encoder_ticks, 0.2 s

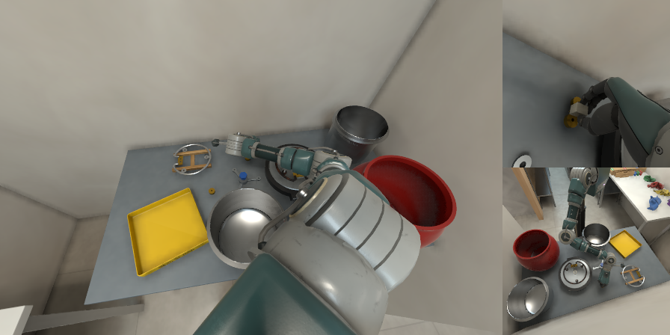R joints 12 48 -27 86 5 -81 83, 475 -464 39, -10 -15 -98, 45 -89 9, 10, tips 16 35 124, 25 64 126, 6 57 125, -10 43 55, -22 42 50. Torso joints 774. Base. Head -48 56. Camera 100 -58 733, 37 -41 -83, -74 -67 0
2187,2594,1736,3027,2108,1128,2998,10,16,35,124,25,64,126,6,57,125,-10,43,55,-22,42,50,774,0,0,2048,1502,2685

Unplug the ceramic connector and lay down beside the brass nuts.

2182,2603,1731,3033,2104,1146,2985,0,19,45,121,22,51,122,6,58,126,-11,43,56,-22,42,51,774,0,0,2048,1502,2685
